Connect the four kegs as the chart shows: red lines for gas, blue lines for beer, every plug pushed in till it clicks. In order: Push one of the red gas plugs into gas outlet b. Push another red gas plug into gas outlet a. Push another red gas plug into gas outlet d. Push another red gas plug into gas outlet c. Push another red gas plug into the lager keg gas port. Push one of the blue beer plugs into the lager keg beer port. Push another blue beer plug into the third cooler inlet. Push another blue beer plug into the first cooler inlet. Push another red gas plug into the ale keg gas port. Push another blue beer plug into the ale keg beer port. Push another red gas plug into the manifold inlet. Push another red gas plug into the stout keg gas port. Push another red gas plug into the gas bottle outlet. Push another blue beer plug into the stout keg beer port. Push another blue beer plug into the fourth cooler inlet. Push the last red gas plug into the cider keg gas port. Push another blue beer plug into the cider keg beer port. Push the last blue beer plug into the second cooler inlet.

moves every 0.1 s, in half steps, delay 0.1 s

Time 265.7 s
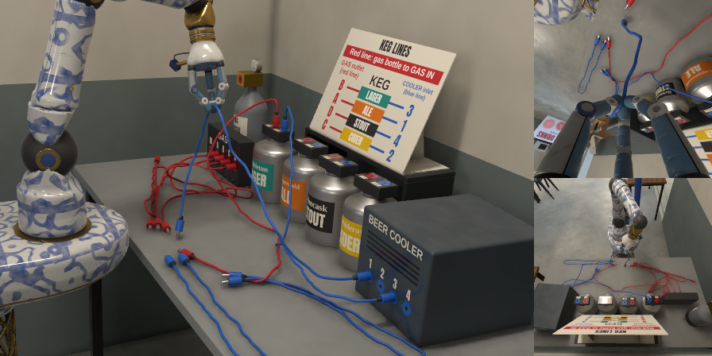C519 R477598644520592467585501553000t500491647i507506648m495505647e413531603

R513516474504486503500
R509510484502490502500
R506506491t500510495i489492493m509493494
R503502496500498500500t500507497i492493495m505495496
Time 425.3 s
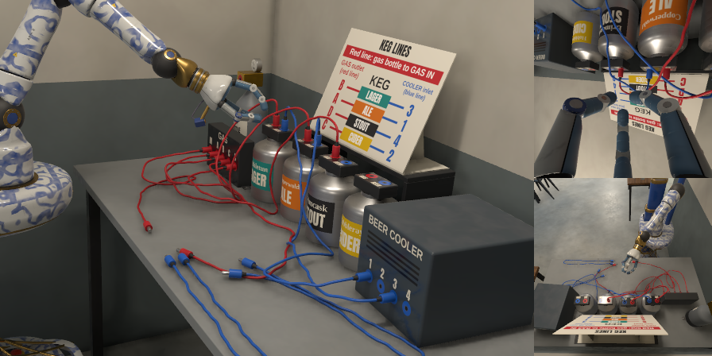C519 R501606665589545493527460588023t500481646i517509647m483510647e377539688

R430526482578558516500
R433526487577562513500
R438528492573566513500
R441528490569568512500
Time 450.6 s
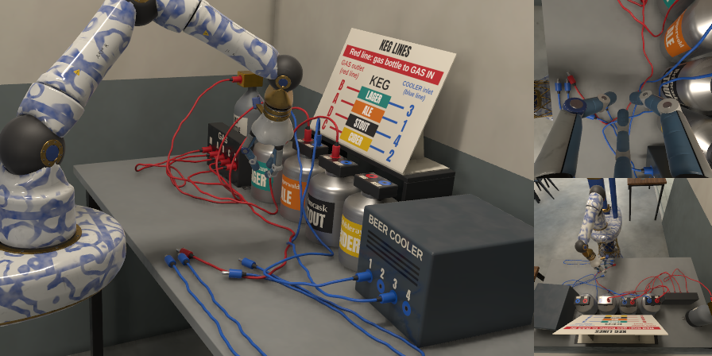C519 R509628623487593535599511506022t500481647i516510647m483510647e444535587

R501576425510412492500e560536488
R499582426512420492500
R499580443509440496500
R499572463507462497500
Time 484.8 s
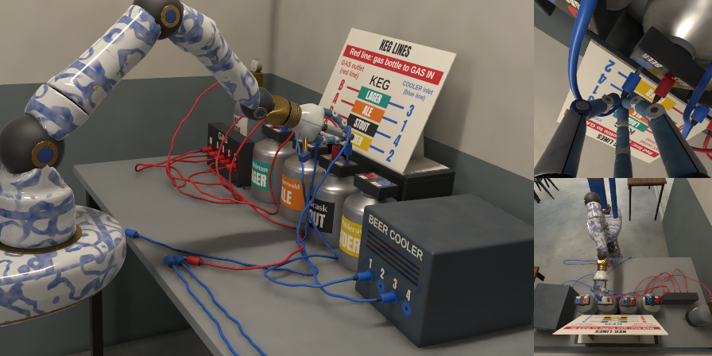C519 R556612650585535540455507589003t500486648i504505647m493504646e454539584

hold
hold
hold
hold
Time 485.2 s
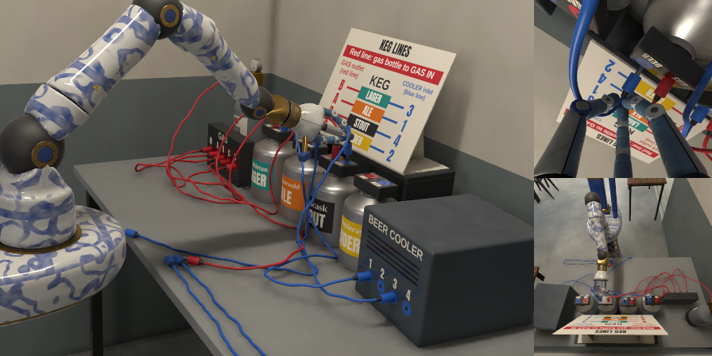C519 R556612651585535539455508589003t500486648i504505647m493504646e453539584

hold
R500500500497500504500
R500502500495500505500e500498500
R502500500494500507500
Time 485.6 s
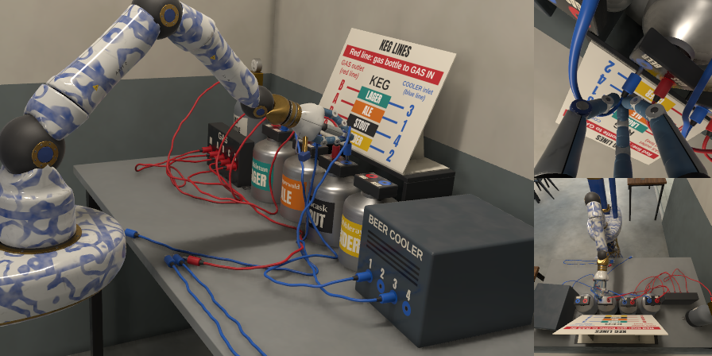C519 R556612650585536539455508589003t500486648i504505647m493504646e453539584

R502502498494500507500
R500504500
R498508502498500502500
R500510500
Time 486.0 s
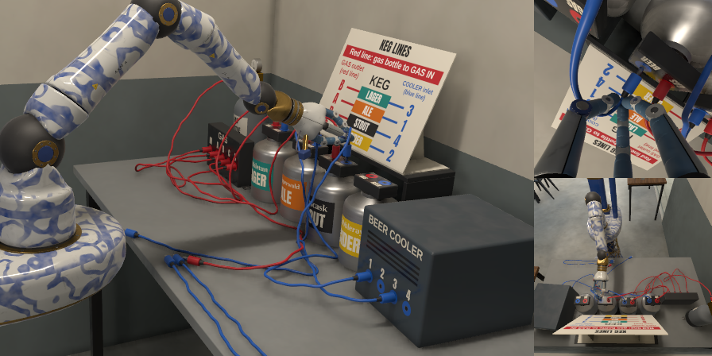C519 R556613650583541538455510589003t500486648i504505647m493504646e453539585

R500508500
hold
hold
hold
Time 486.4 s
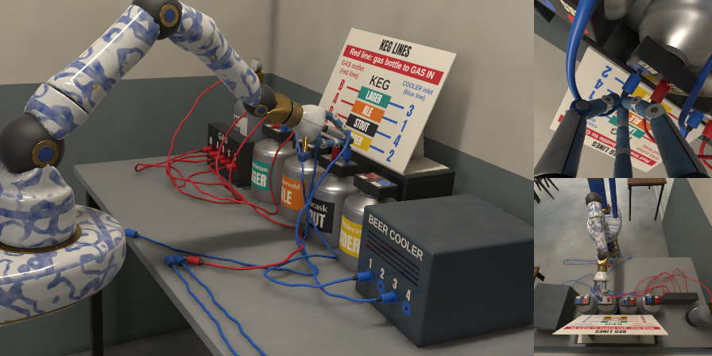C519 R556614651583541538455510589003t500486648i504505647m493504646e453540586

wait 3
R500504498
R502506498
R502510500
R500512500t500508497i493493495m506497497
R500512500t500509496i492493494m507496496
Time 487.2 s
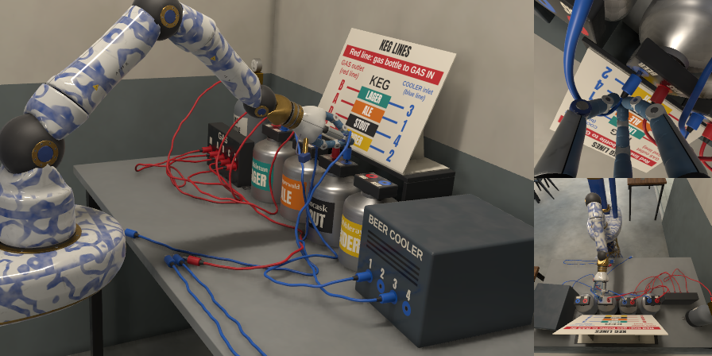C519 R556615650583541538455510589003t500486648i504505647m493504646e453540586

R500512500t500510496i491492494m508496496
R500512502t500511495i490491493m509495495
R500514500i489491492m511494494
R500516500t500512495i489490492
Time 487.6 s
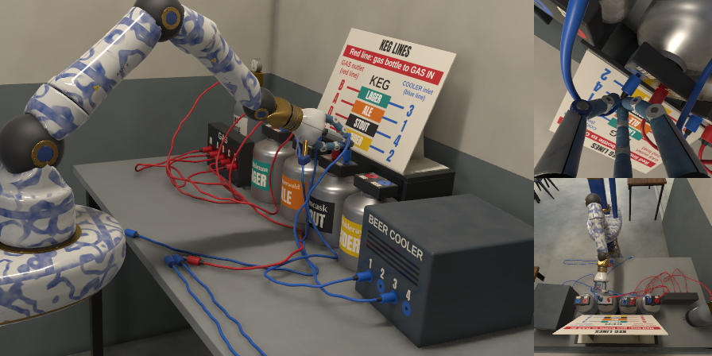C519 R556616650583541538455510589003t500486648i503505647m493504646e454541586

R500518500
R500520500i489490492
R502520500t500510495i490491493m510495494
R502522500t500508496i493492495m509497496
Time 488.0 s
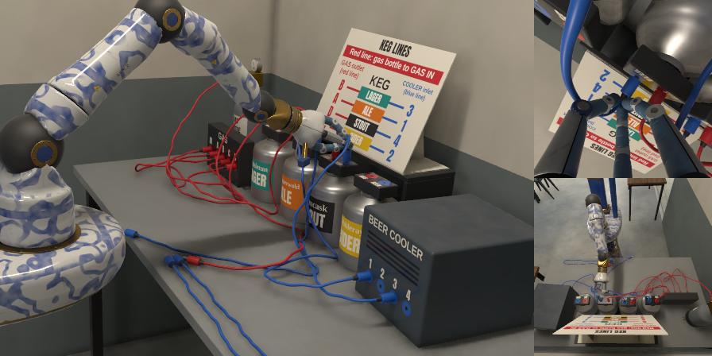C519 R556617650583540538455510589003t500487648i502505647m492503646e455541586

R502522500t500509495i492491494m510497495
R500524500t500510495i492491494m513497494
R502522500t500507497i497493497m512499496
R502524500t500507497i498493497
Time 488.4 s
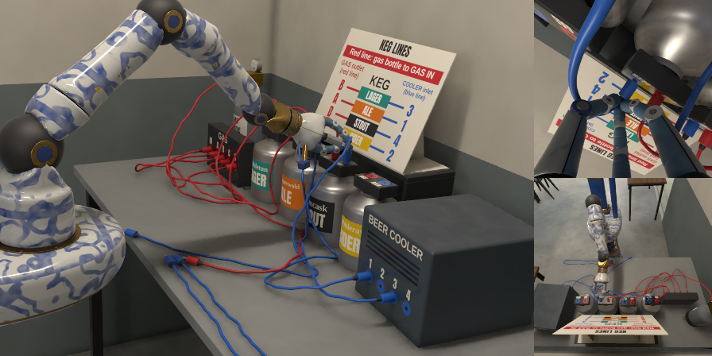C519 R556619650583540538455510589004t500487647i498505645m487501647e455542586

R502524500
Rm514499494
hold
hold
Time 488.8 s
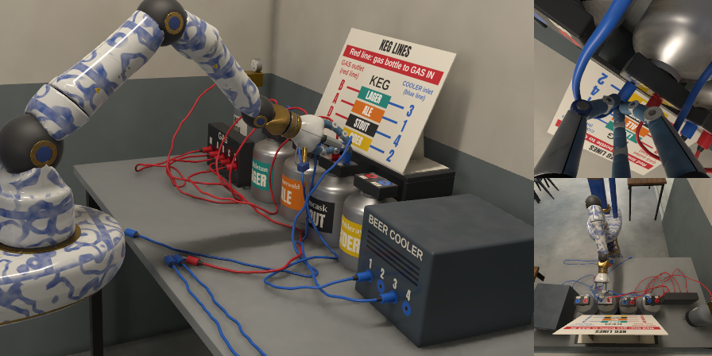C519 R556620650584540538455510589006t500487647i496505644m485502648e456543586

R502512500
R502504500
R504498503
R502494500
R502494500
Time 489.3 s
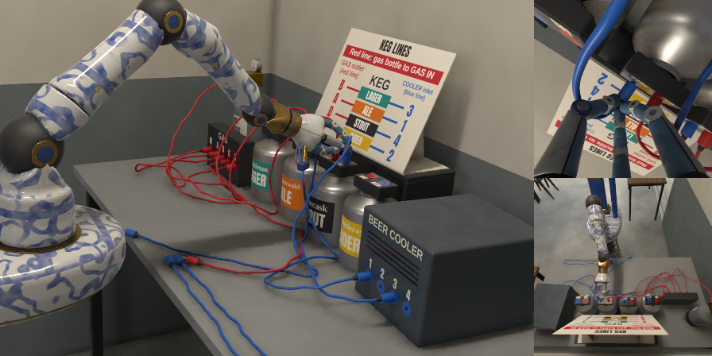C519 R556619650583541538455510589006t500488647i497505645m486502648e455542586

hold
hold
hold
R502490500
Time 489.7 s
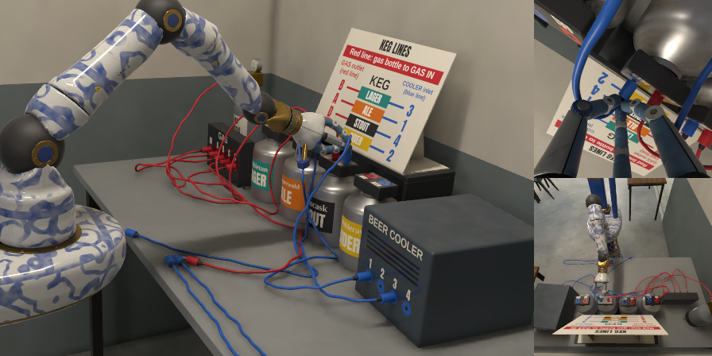C519 R556619650583541538455510589004t500488646i499505646m487503648e455542586

R502482500
R502476500
R500474500
R498476498
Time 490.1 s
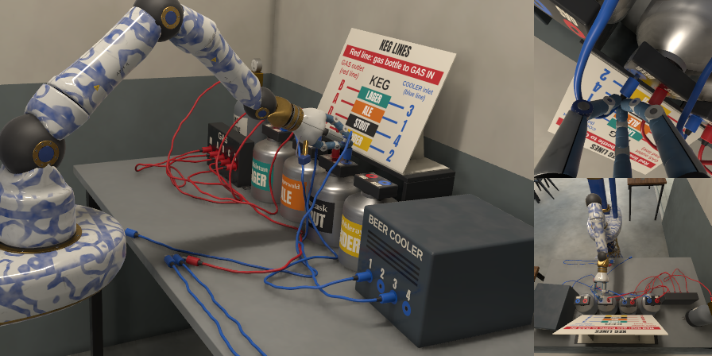C519 R556616651583542538455510589003t500489646i501505646m489504648e453540586

R498482498
R500488500t500504498i498494498m509497496
hold
hold
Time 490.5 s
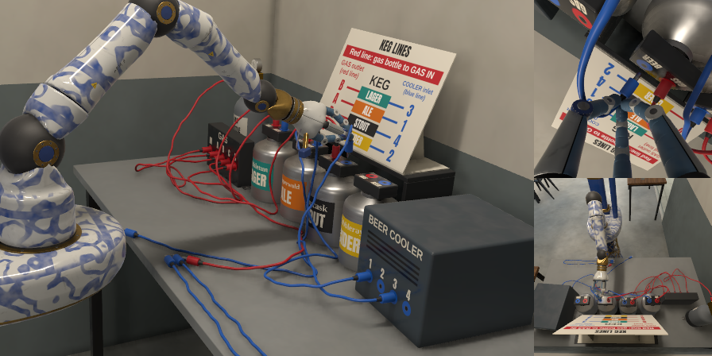C519 R556612650583541538455510589003t500488647i500505646m489504648e452538586

hold
Ri497495497
hold
hold
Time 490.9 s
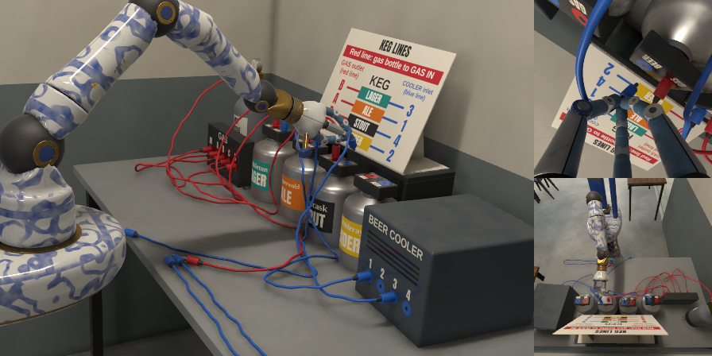C519 R556612650583541538455510589001t500488646i502502646m490504648e452539586

hold
hold
R498500498491500502500
R495502497485500503500
R492502498487500504500t500505498i495497497m509497496
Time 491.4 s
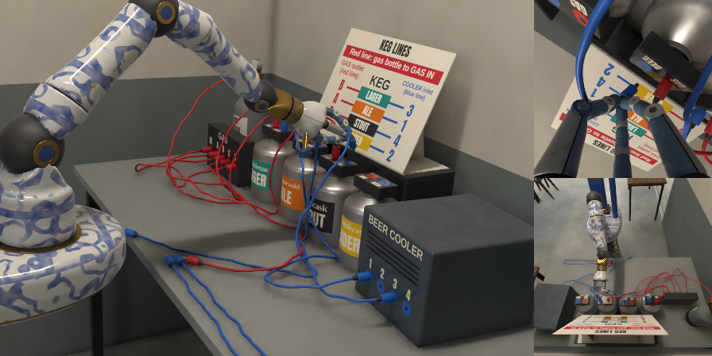C519 R556612650583543537455512588001t500488646i502502646m490504648e451539587

R493502496489500502500t500504498i496497497
hold
hold
hold
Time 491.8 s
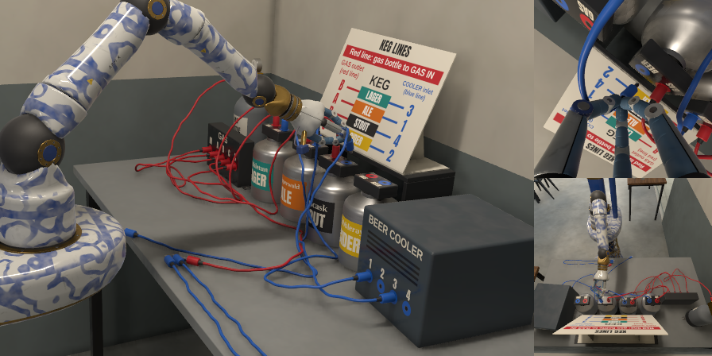C519 R555613650582547534454518587001t500488646i502502646m490504648e447538590

R496492497m508498496e497492493
R489480492e490484488
R475466481e478468479
R465458472499500504500e464458474
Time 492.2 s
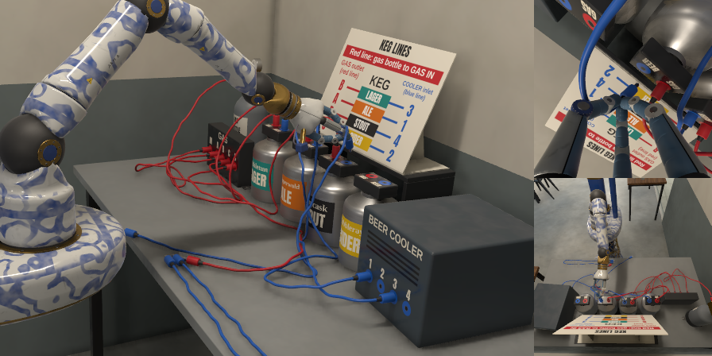C519 R554611649582547533454518587001t500488646i502502646m490504648e446537589

R455468469499502514500t500505498i495497497m509497496
R453488470501502527500i494496497m510496495
R450496474503500533500t500506498e415496546
R446492477504500540500i494496496e413512558
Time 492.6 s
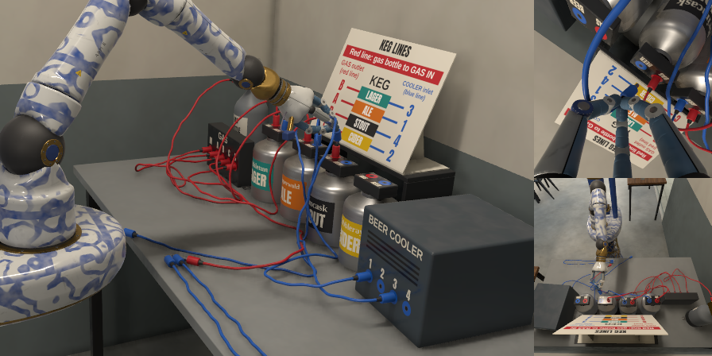C519 R546605644579552533454514588001t500489646i502502646m490504647e436529587

R440490474500504549500e431516547
R434496474493508554500i494496496
R427508477485508554500
R422520484480508549500m510495495
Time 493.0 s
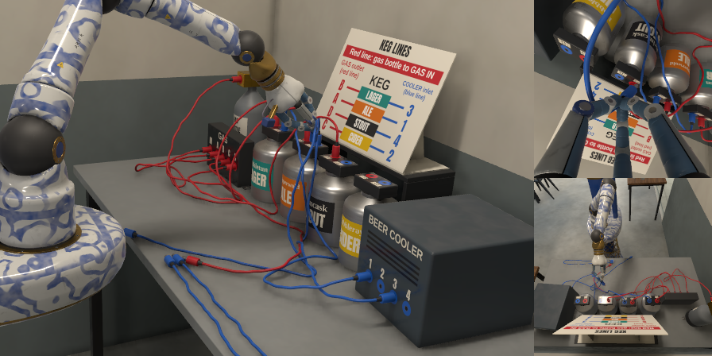C519 R532604638557576532454497589000t500490647i501501645m490504647e422531595

R422532494478506547500
R427544506479506545500
R436554516478508547500t500505497e525546540
R443560527480512549500e544562546
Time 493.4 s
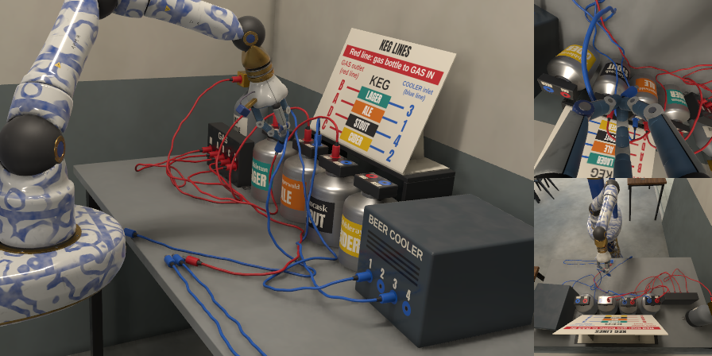C519 R515611636530594518460495592000t500489647i501501645m490504648e421535599

R452566537481522555500e567578542
R459570541483532556500e585588533
R465574542485540554500e591592523
R465574540490546549500e579586514
